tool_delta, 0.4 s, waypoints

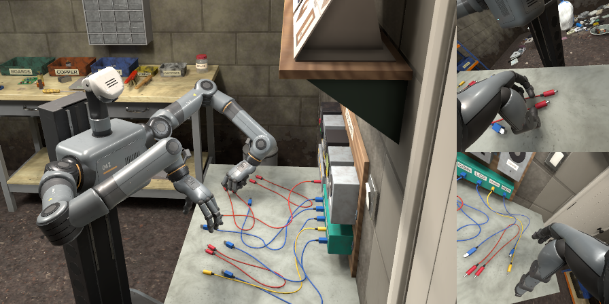R -102 801 1176, 0 100 0, 82 0 -57, 96, tips 17 -13 122, 29 106 123, 6 107 125, -18 107 121. L -2 978 1630, -9 98 19, 84 -3 54, 9, tips 17 -29 107, 26 -64 108, 6 -44 75, -13 -40 67. Base. Camera 1002, -1 45 89, 100 3 0

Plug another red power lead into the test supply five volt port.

R500499500 L501500502500500499499t500500500i500500500m500500500r500500499 B500500500
